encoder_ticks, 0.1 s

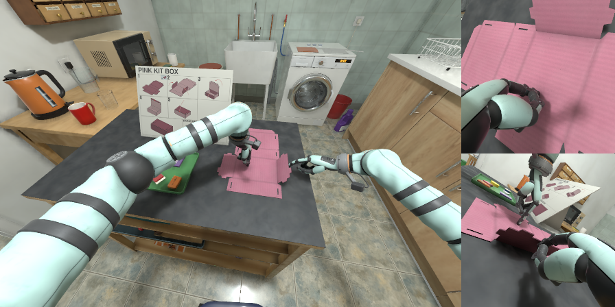R joints 40 61 -23 92 125 -60 -22, 559 -233 19, 2 42 -91, 60 72 35, 0, tips 28 66 79, 24 91 102, 4 33 54. L joints 89 21 -56 64 102 -110 61, 572 -11 35, -41 25 -88, -74 46 48, 0, tips 28 -66 79, 24 -91 104, 4 -33 54. Torso joints 157. Base. Head 2 31. Camera 207 2 471, 70 4 -71, 4 -100 -1
2500,2738,1786,3090,3473,1361,1794,0,28,66,79,24,91,102,4,33,54,3059,2283,1409,2779,3214,801,2737,0,28,-66,79,24,-91,104,4,-33,54,157,0,0,2048,2075,2406

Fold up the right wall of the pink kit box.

2539,2769,1743,3130,3403,1384,1893,0,28,65,80,25,93,102,4,33,55,3060,2273,1406,2758,3219,797,2729,0,27,-66,79,27,-102,98,5,-33,54,156,0,0,2048,2075,2405
